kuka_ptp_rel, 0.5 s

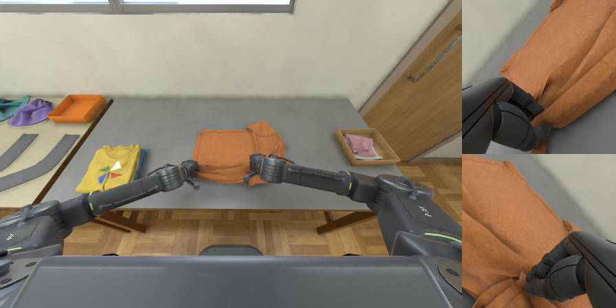R joints 47 43 -82 118 15 -70 72, 457 -94 826, 5 1 -100, 98 18 5, 0, tips 12 32 106, 18 42 105, 3 41 106, -10 38 103, -23 40 92. L joints 31 52 -69 117 11 -58 63, 447 157 793, 7 -1 -100, -98 21 -7, 0, tips 14 -36 103, 18 -49 106, 3 -48 105, -11 -43 103, -23 -44 92. Torso joints 742. Base. Head 0 54. Camera 125 0 1402, 58 0 -81, 0 -100 0

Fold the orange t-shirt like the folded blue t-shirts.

R: PTP_REL {A1 0.95, A2 3.25, A3 0.08, A4 4.26, A5 1.57, A6 1.64, A7 -3.18}
R: GRIP(0.3)
R: SET_thumb({thumb_x 1.1, thumb_y 8.6, thumb_z -5.2})
R: SET_index({index_x -0.9, index_y -5.0, index_z -3.0})
R: SET_middle({middle_x -0.1, middle_y -2.0, middle_z -1.0})
L: GRIP(0.4)
